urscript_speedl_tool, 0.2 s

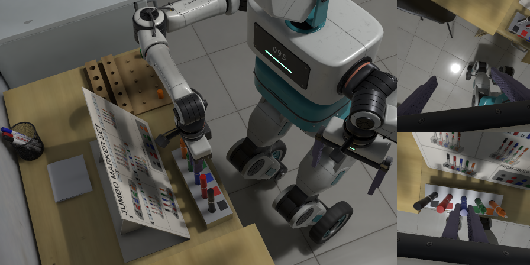R -81 1257 715, 0 100 0, -41 0 91, 17. L 269 1092 583, 0 100 0, -84 0 54, 128. Base. Camera 1398, -5 84 55, 100 6 0

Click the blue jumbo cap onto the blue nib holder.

speedl(in_tool([0.000, 0.000, 0.000, 0.00, 0.00, 0.00]), a=5) # right
rq_move(193) # right
speedl(in_tool([0.000, 0.000, 0.000, 0.00, 0.00, 0.00]), a=5) # left
rq_move(0) # left
set_base([0.000, 0.000, 0.00])
